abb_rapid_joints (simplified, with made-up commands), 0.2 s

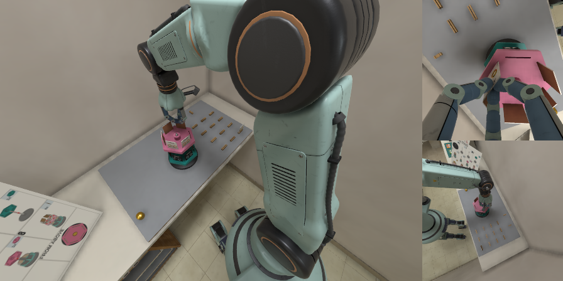R joints -14 13 93 -6 65 -126, 466 102 1080, 3 -5 -100, -79 61 -5, 0, tips 0 -8 147, 7 5 146, -6 5 146. Torso joints 259. Base. Camera 38 176 1498, 52 -27 -81, -46 -89 0
MoveAbsJ [-14.3,12.9,92.9,-5.8,65.0,-125.5], v10, fine, tool0;
g_MoveTo 0.2;
Set_thumb [0.0,-8.1,146.6];
Set_index [6.6,5.1,145.8];
Set_middle [-6.1,4.9,146.3];
Set_torso [258.9];
Set_base [0.0,0.0,0.0];

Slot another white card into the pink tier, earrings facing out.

MoveAbsJ [-14.3,13.3,93.2,-6.0,64.5,-125.3], v10, fine, tool0;
g_MoveTo 0.0;
Set_thumb [0.0,-1.1,143.3];
Set_index [-0.5,0.2,141.6];
Set_middle [0.4,-0.3,142.1];
